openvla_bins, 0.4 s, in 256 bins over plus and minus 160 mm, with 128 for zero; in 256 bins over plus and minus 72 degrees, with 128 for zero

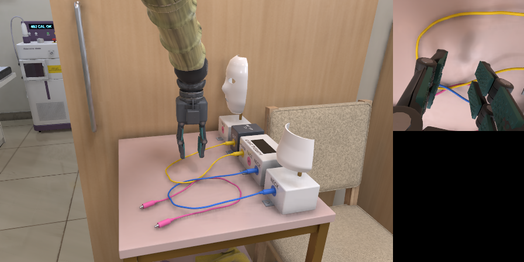R -14 51 845, 0 92 39, 99 -4 12, 40. Base. Camera 1253, 1 -92 -39

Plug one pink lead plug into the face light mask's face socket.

107 143 96 128 71 104 92 128 128 128
